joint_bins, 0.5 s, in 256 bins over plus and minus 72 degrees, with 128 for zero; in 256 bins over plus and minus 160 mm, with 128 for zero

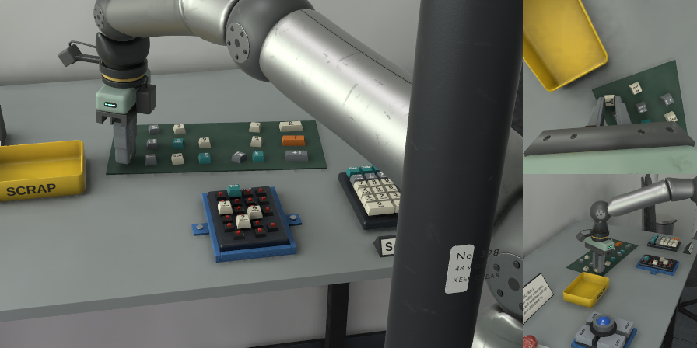R joints -25 75 2 34 1 69 -43, 702 329 26, 2 6 -100, 93 -38 -1, 18. Torso joints 514. Camera -424 318 647, 84 -15 -51, -18 -98 0

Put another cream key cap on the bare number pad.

123 104 117 170 137 111 183 29 128
